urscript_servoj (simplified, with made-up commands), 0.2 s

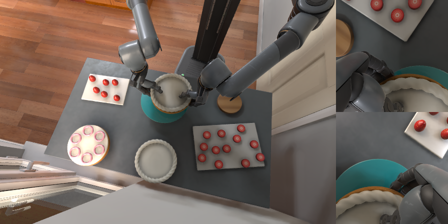R joints 67 33 -53 63 79 -89 120, 688 -86 951, -11 74 -67, 9 -66 -74, 32, tips 17 25 123, 26 75 125, 6 72 125, -15 76 121. L joints 82 39 -87 54 -72 71 -54, 668 40 951, 10 -73 -67, 11 -66 74, 33, tips 17 -26 123, 26 -77 125, 6 -74 124, -15 -78 121. Torso joints 673. Base. Camera 964 89 1614, -30 -13 -95, -40 92 0
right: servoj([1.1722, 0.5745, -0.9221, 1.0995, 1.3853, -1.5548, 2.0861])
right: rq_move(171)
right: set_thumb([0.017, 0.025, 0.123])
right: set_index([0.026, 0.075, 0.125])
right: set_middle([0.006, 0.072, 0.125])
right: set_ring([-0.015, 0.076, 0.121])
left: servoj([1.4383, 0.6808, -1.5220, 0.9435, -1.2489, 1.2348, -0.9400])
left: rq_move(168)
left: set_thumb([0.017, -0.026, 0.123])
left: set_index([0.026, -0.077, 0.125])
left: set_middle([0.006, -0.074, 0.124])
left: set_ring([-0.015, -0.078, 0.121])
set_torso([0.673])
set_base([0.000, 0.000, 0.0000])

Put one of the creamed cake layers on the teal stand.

right: servoj([1.1806, 0.5617, -0.9261, 1.0121, 1.3769, -1.5411, 2.0241])
right: rq_move(210)
right: set_thumb([0.018, 0.029, 0.122])
right: set_index([0.026, 0.072, 0.125])
right: set_middle([0.006, 0.069, 0.124])
right: set_ring([-0.015, 0.075, 0.120])
left: servoj([1.4395, 0.5804, -1.5248, 0.8216, -1.2476, 1.2315, -0.9669])
left: rq_move(208)
left: set_thumb([0.017, -0.029, 0.122])
left: set_index([0.026, -0.073, 0.125])
left: set_middle([0.006, -0.072, 0.124])
left: set_ring([-0.015, -0.077, 0.121])
set_base([0.000, 0.000, 0.0002])
